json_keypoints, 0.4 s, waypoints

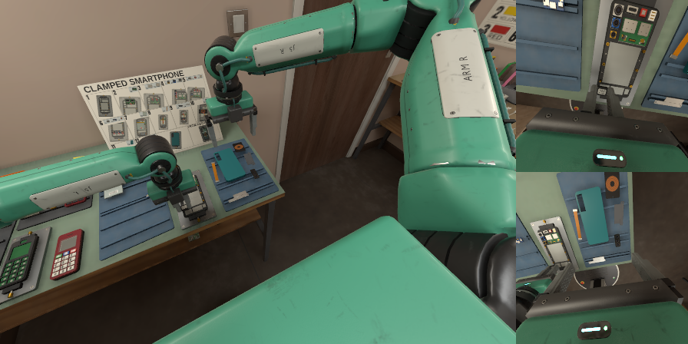R 566 -172 197, 0 -1 -100, -1 -100 1, 110. L 502 31 51, 1 0 -100, 0 -100 0, 19. Base. Camera 126 -36 553, 60 -29 -75, -44 -90 0
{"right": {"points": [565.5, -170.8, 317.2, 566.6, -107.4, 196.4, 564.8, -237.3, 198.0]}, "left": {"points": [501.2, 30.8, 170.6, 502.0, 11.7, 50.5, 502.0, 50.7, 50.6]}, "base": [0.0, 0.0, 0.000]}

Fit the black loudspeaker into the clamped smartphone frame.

{"right": {"points": [565.6, -170.6, 317.1, 566.7, -107.1, 196.3, 564.9, -237.0, 197.9]}, "left": {"points": [496.3, 25.7, 161.1, 496.8, 9.2, 41.1, 496.9, 42.4, 41.1]}}
